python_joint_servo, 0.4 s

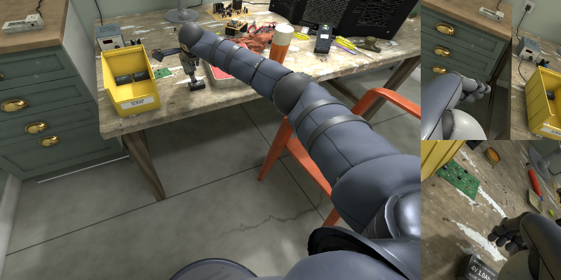R joints 76 21 -67 56 -139 69 -148, 759 -199 49, 2 -17 -99, 100 -1 2, 70, tips 15 5 124, 21 89 126, 4 89 125, -12 90 122, -28 92 108. L joints 31 40 10 119 61 -87 69, 543 283 227, 31 -77 -57, -91 -42 8, 96, tips 15 12 123, 21 -106 124, 4 -106 125, -13 -107 122, -28 -104 102. Torso joints 532. Camera 121 -27 487, 58 -23 -78, -36 -93 0
right.servo_j([1.319, 0.363, -1.162, 0.980, -2.430, 1.205, -2.582])
right.gripper.move(0.070)
right.move_thumb(0.015, 0.005, 0.124)
right.move_index(0.021, 0.089, 0.126)
right.move_middle(0.004, 0.089, 0.125)
right.move_ring(-0.012, 0.090, 0.122)
right.move_little(-0.028, 0.092, 0.108)
left.servo_j([0.536, 0.703, 0.182, 2.070, 1.068, -1.525, 1.205])
left.gripper.move(0.096)
left.move_thumb(0.015, 0.012, 0.123)
left.move_index(0.021, -0.106, 0.124)
left.move_middle(0.004, -0.106, 0.125)
left.move_ring(-0.013, -0.107, 0.122)
left.move_little(-0.028, -0.104, 0.102)
torso.move(0.532)

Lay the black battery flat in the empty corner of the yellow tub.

right.servo_j([1.295, 0.339, -1.175, 0.920, -2.429, 1.160, -2.593])
right.move_thumb(0.015, 0.004, 0.124)
right.move_middle(0.004, 0.088, 0.125)
left.servo_j([0.535, 0.703, 0.183, 2.069, 1.069, -1.525, 1.204])
